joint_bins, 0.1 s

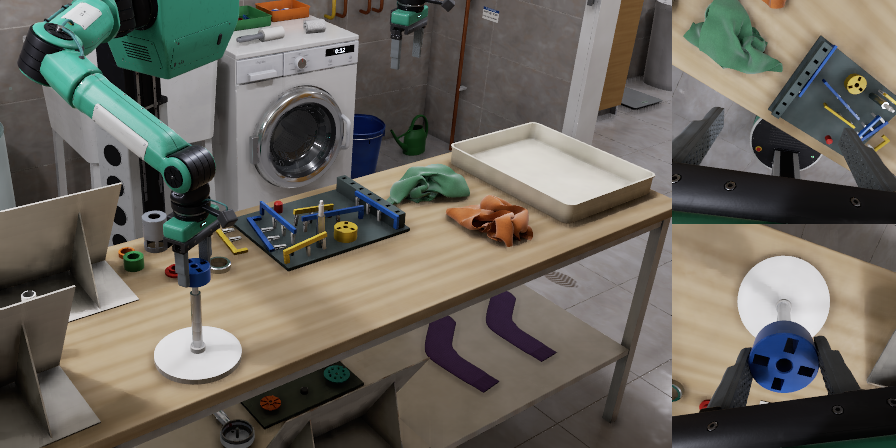R joints 98 64 -122 65 -76 68 -5, 615 -638 196, 1 -1 -100, 6 -100 1, 57. L joints 98 31 -86 85 96 -98 55, 653 148 416, 0 0 -100, 0 -100 0, 110. Torso joints 761. Base. Camera 1459 -1650 1017, -42 77 -48, 87 50 4

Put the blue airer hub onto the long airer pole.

127 128 128 128 128 127 128 109 128 128 128 128 128 128 128 255 128 128 128 128
